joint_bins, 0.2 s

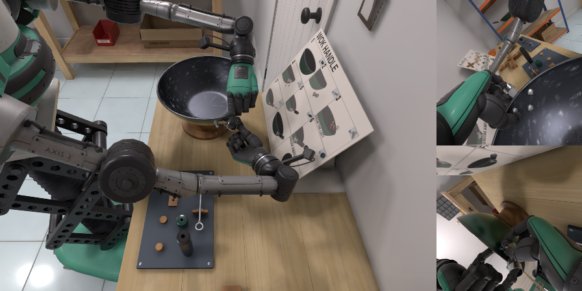R joints 53 19 -21 28 103 -105 63, 528 -147 133, -25 87 43, 1 45 -90, 0, tips 7 41 125, 24 52 125, 7 45 70, -10 42 62, -21 40 56. L joints 80 -6 -81 31 128 -74 -85, 518 -148 154, -10 -26 -96, 34 90 -28, 31, tips 17 -15 124, 16 -78 125, 6 -45 63, -10 -43 56, -22 -42 51. Torso joints 304. Base. Camera 341 -603 646, 17 60 -78, 96 -29 -1

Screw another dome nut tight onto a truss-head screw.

127 128 128 129 128 128 128 0 129 127 128 127 130 129 128 128 128 128 128 128 128 128 128 128 128 128 129 128 128 128 45 128 128 128 128 128 128 128 128 128 128 128 128 128 128 128 128 128 128 128
